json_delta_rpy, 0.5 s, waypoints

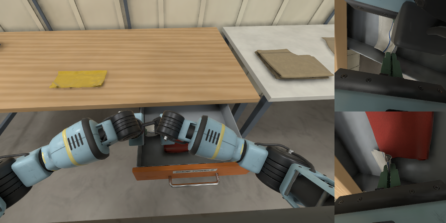R 535 -9 760, 45 9 -89, -89 -2 -45, 4. L 528 76 777, 45 -12 -88, -89 -1 -45, 2. Base. Head -3 50. Camera 183 -4 1323, 64 -3 -77, -5 -100 0

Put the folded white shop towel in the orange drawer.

{"right": {"position": {"x": -26.1, "y": -0.7, "z": -16.0}, "rotation": {"roll": -0.1, "pitch": -1.8, "yaw": -0.1}, "grip": 0.05}, "left": {"position": {"x": -26.0, "y": 1.3, "z": -16.0}, "rotation": {"roll": 0.0, "pitch": -0.2, "yaw": 0.0}, "grip": 0.01}, "base": {"forward": 0.5, "left": 0.1, "turn_left": 0.0}, "head": {"pan": 0.0, "tilt": 0.7}}
